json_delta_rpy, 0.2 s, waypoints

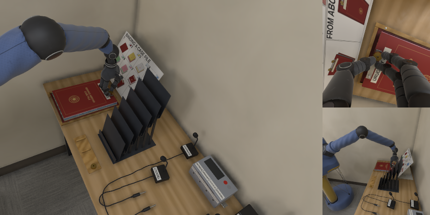R 714 -823 61, 0 1 -100, -75 67 0, 4, tips 0 -13 174, 15 22 180, -15 6 174. Base. Camera -249 -946 1014, 67 -13 -73, -1 -98 18

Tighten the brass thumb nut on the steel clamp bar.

{"arm": {"position": {"x": -6.4, "y": -3.6, "z": -3.7}, "rotation": {"roll": -0.2, "pitch": 0.8, "yaw": -26.4}, "grip": 0.00, "thumb": {"thumb_x": 0.0, "thumb_y": 5.1, "thumb_z": -1.5}, "index": {"index_x": 0.0, "index_y": -14.2, "index_z": -5.1}, "middle": {"middle_x": 0.0, "middle_y": 2.2, "middle_z": 0.5}}, "base": {"forward": 0.0, "left": -0.1, "turn_left": -0.1}}
